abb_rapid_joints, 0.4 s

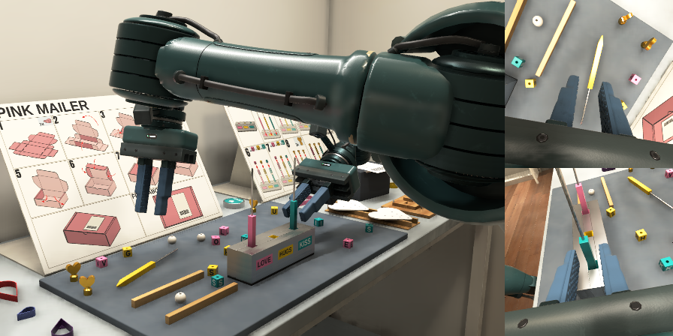R joints 68 54 -87 107 -44 38 -75, 423 -56 90, 0 91 -42, 100 1 0, 25. L joints 98 18 -102 67 93 -99 -26, 549 157 122, -8 28 -96, 96 28 0, 25. Torso joints 337. Base. Camera -101 686 370, 63 -75 -22, -76 -65 1
T_ROB_R: MoveAbsJ [68.0,54.4,-87.2,106.5,-43.7,37.7,-74.9], vmax, fine, tool0;
T_ROB_R: g_MoveTo 24.7;
T_ROB_L: MoveAbsJ [97.8,18.0,-102.2,66.8,93.3,-98.9,-26.4], vmax, fine, tool0;
T_ROB_L: g_MoveTo 24.7;
Set_torso [337.2];
Set_base [0.0,0.0,0.0];

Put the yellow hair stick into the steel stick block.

T_ROB_R: MoveAbsJ [70.5,55.9,-87.7,106.0,-44.7,40.6,-72.8], vmax, fine, tool0;
T_ROB_L: MoveAbsJ [96.4,14.9,-103.5,63.0,92.0,-99.7,-27.1], vmax, fine, tool0;
Set_base [-0.2,-0.1,0.0];
